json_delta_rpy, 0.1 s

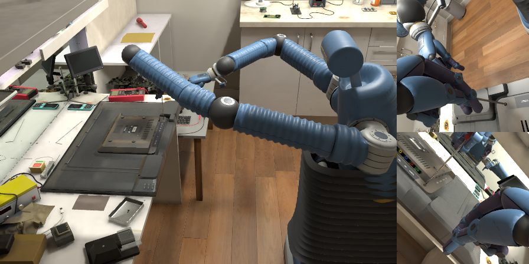R 772 -269 87, 34 5 -94, 93 13 35, 1, tips 16 30 144, 15 57 142, 6 35 82, -9 31 70. L 905 -145 173, 11 -15 -98, 87 49 2, 0, tips 17 -54 142, 24 -37 140, 6 -47 143, -9 -36 58. Camera 533 1428 952, 10 -85 -52, -99 -10 -3

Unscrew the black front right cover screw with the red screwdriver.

{"left": {"position": {"x": -0.7, "y": 1.1, "z": -0.4}, "rotation": {"roll": 0.1, "pitch": 0.0, "yaw": 3.9}}}
